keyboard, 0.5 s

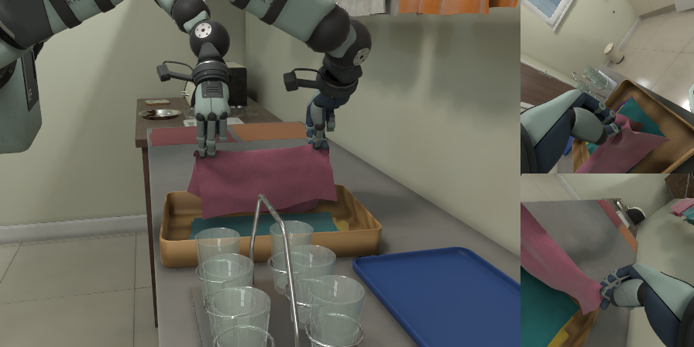R 101 207 835, 1 100 -1, -14 1 99, 0, tips 14 47 101, 19 54 105, 4 27 98, -8 36 47. L -88 207 790, 0 100 0, -14 0 99, 0, tips 13 -27 104, 20 -37 104, 5 -34 103, -8 -36 47. Base. Camera 342, 0 29 96, 100 0 0

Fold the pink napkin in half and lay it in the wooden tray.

R> a5 r27 w36 L> a5 r27 w35
